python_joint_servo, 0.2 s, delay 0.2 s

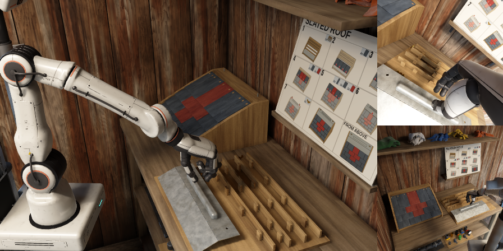R joints -2 -5 127 26 27 -53, 563 89 129, 5 1 -100, 92 38 5, 18, tips 21 46 176, 33 86 178, 9 86 178, -14 57 94, -30 55 84. Torso joints 463. Base. Camera 647 -1070 928, -9 88 -46, 100 8 -4
arm.servo_j([-0.043, -0.088, 2.220, 0.451, 0.466, -0.928])
arm.gripper.move(0.018)
arm.move_thumb(0.021, 0.046, 0.176)
arm.move_index(0.033, 0.086, 0.178)
arm.move_middle(0.009, 0.086, 0.178)
arm.move_ring(-0.014, 0.057, 0.094)
arm.move_little(-0.030, 0.055, 0.084)
torso.move(0.463)
base.move(0.000, 0.000, 0.000)

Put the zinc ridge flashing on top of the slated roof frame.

arm.servo_j([-0.033, -0.042, 2.199, 0.428, 0.495, -0.939])
arm.gripper.move(0.019)
arm.move_index(0.033, 0.087, 0.178)
arm.move_ring(-0.014, 0.057, 0.093)
